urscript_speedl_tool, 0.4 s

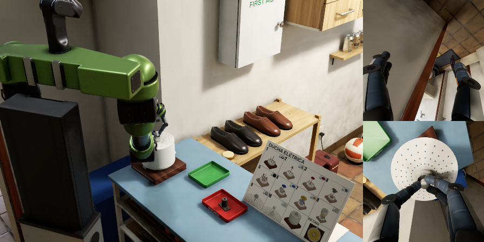R -137 1051 1762, 0 100 1, -97 0 -24, 7, tips 0 -13 145, 12 11 146, -12 12 146. L -855 1017 1924, -21 88 43, -37 33 -87, 126, tips 0 75 145, 12 -74 147, -12 -74 147. Base. Camera 2129, -1 49 87, 100 2 0

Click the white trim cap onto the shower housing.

speedl(in_tool([0.000, 0.000, 0.016, 0.00, 0.00, 0.00]), a=5) # right
rq_move(255) # right
set_thumb([0.000, 0.000, 0.000]) # right
set_index([0.000, 0.000, 0.000]) # right
set_middle([0.000, -0.003, -0.001]) # right
speedl(in_tool([0.000, 0.001, -0.001, 0.00, 0.00, 0.00]), a=5) # left
rq_move(0) # left
set_thumb([0.000, 0.000, 0.000]) # left
set_index([0.000, 0.000, 0.000]) # left
set_middle([0.000, 0.000, 0.000]) # left
set_base([0.000, 0.000, 0.000])
